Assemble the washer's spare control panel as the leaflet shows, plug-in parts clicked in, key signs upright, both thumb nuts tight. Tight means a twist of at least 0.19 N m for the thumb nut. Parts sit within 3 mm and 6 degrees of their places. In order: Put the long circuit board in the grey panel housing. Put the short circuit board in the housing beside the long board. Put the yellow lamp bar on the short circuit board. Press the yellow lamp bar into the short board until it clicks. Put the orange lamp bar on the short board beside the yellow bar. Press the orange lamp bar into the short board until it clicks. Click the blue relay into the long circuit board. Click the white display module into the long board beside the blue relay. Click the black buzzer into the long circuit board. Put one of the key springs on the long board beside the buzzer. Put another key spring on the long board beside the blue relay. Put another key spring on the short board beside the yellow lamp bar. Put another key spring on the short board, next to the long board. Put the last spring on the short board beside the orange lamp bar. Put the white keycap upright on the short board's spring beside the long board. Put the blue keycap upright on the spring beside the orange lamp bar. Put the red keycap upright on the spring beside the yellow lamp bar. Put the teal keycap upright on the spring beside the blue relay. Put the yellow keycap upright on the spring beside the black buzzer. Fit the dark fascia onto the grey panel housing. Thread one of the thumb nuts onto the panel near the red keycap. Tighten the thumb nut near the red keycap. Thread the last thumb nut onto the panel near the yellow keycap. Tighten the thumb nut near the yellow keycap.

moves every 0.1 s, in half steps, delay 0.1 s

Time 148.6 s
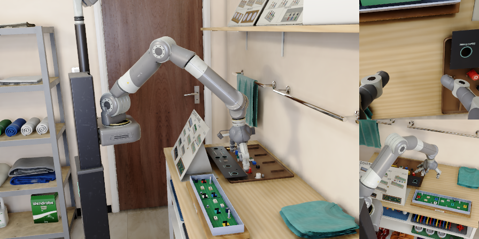C514 R570649624511599502502498600086t500437676i530625657m500546678r470624657e484523646

R542518620502550501500t500510500m500488500e540514586
R530518622502552501500t500510500m500488500e532512589
R522520624504552502500t500512500m500488500e525514584
R515522626505552502500t500512500m500488500
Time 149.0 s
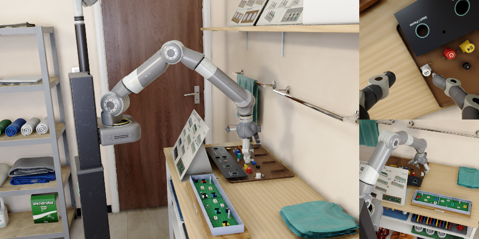C514 R580653650509600499540497592060t500449676i530625657m500532678r470624657e493527664

R513520625504552502500t500512500m500489500
R511520626504552502500t500512500m500495500
R509520625506552501500t500512500m500496500
R510520623506552501500t500512500
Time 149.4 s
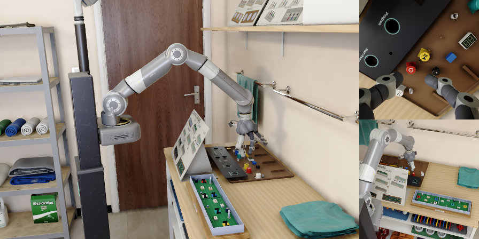C514 R583657678507600499573496568034t500462676i530625657m500519678r470624657e497531683

R510520623504552500500t500512500
R511520620504550500500t500512500
R511520611505544498500t500502499i500499501m500494498r500499501
R511520591503534497500t500502500i500501500m500499500r500501500
